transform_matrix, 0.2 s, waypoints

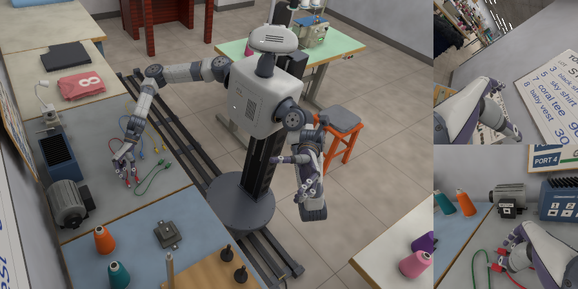R 646 -147 843, 13 67 -73, 98 -19 0, 12, tips 15 27 124, 15 66 126, 6 44 74, -10 40 66, -22 39 60. L 448 432 1268, 96 -23 13, -24 -97 1, 96, tips 15 12 123, 21 -106 124, 4 -106 125, -13 -107 122, -28 -104 102. Base. Camera 933 645 1851, -50 -49 -71, -75 65 8
right matrix: 0.137 0.982 0.131 0.646 0.719 -0.190 0.669 -0.147 0.682 0.002 -0.732 0.843; gripper: 0.012; thumb: 0.015 0.027 0.124; index: 0.015 0.066 0.126; middle: 0.006 0.044 0.074; ring: -0.010 0.040 0.066; little: -0.022 0.039 0.060
left matrix: -0.127 -0.237 0.963 0.448 0.038 -0.972 -0.234 0.432 0.991 0.007 0.133 1.268; gripper: 0.096; thumb: 0.015 0.012 0.123; index: 0.021 -0.106 0.124; middle: 0.004 -0.106 0.125; ring: -0.013 -0.107 0.122; little: -0.028 -0.104 0.102
base: 0.000 0.000 0.000

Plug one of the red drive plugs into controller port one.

right matrix: 0.125 0.985 0.119 0.655 0.721 -0.173 0.671 -0.142 0.682 0.002 -0.732 0.828; gripper: 0.013; thumb: 0.015 0.027 0.125; index: 0.015 0.067 0.126; middle: 0.006 0.044 0.075; little: -0.021 0.039 0.060
left matrix: -0.127 -0.237 0.963 0.449 0.038 -0.972 -0.234 0.432 0.991 0.007 0.132 1.268
